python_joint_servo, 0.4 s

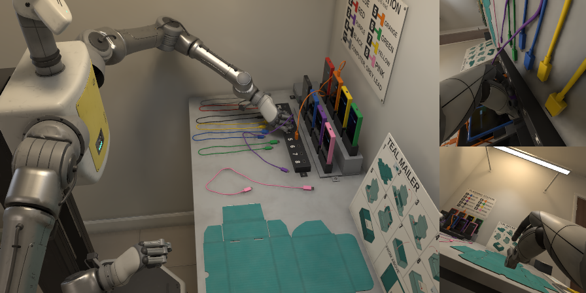R joints -14 69 -71 120 -110 -75 145, 278 -238 94, 84 31 -45, 48 -2 88, 9, tips 17 33 122, 18 68 124, 7 47 81, -11 44 71. L joints 45 64 -68 89 131 -3 -131, 734 342 35, 87 6 -49, -4 100 5, 2, tips 18 -38 122, 19 -64 123, 7 -49 67, -11 -46 60. Torso joints 801. Base. Camera 398 -912 1025, 4 76 -65, 100 -8 -4
right.servo_j([-0.238, 1.196, -1.231, 2.093, -1.923, -1.304, 2.529])
right.gripper.move(0.009)
right.move_thumb(0.017, 0.033, 0.122)
right.move_index(0.018, 0.068, 0.124)
right.move_middle(0.007, 0.047, 0.081)
right.move_ring(-0.011, 0.044, 0.071)
left.servo_j([0.790, 1.125, -1.188, 1.556, 2.293, -0.051, -2.287])
left.gripper.move(0.002)
left.move_thumb(0.018, -0.038, 0.122)
left.move_index(0.019, -0.064, 0.123)
left.move_middle(0.007, -0.049, 0.067)
left.move_ring(-0.011, -0.046, 0.060)
torso.move(0.801)
base.move(0.000, 0.000, 0.000)

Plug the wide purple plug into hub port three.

right.servo_j([-0.245, 1.201, -1.229, 2.102, -1.934, -1.313, 2.530])
left.servo_j([0.807, 1.137, -1.214, 1.570, 2.297, -0.042, -2.274])
left.gripper.move(0.004)
left.move_thumb(0.018, -0.037, 0.122)
left.move_index(0.019, -0.065, 0.123)
